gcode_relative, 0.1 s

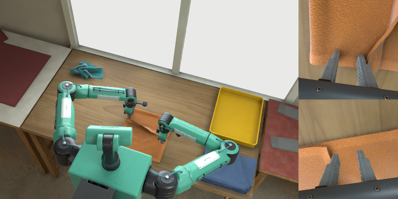R 471 -136 60, -1 0 -100, -100 0 1, 31. L 591 122 24, 0 0 -100, -100 1 0, 31. Base. Camera -481 -323 1780, 56 17 -81, 33 -94 3

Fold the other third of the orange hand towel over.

T1 G91 G1 X-1.6 Y-0.2 Z0.1
T2 G91 G1 X-4.3 Y-0.1 Z0.1
